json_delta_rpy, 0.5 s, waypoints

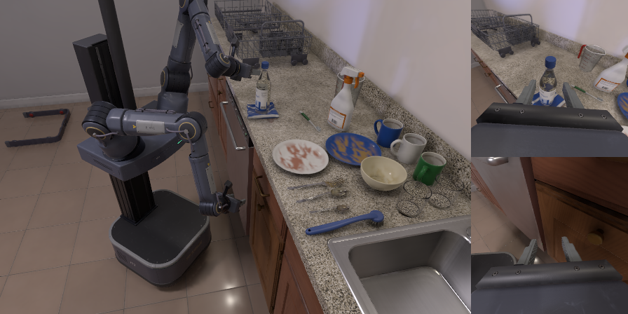R 484 53 545, 1 84 -54, 100 0 3, 50. L 393 299 1024, 10 91 -39, 99 -11 0, 54. Camera 990 -775 1555, -41 66 -62, 85 53 0

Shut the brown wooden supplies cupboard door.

{"done": true}
